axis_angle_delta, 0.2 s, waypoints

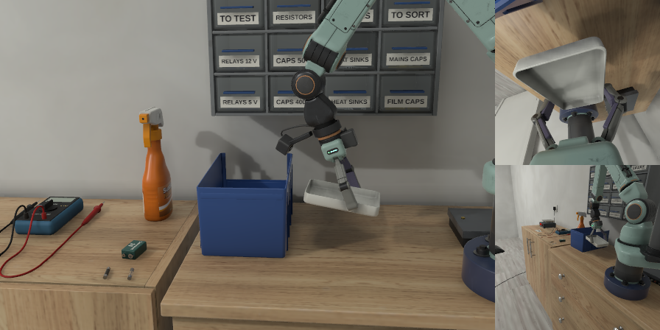R 117 -230 106, -23 30 -93, -79 -62 0, 79. Camera 783 348 403, -59 -76 -27, -79 62 -2

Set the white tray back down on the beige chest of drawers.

position: -3.4 -1.3 -7.6; rotation: 0.60 0.54 0.59 9.2; gripper: 7.5
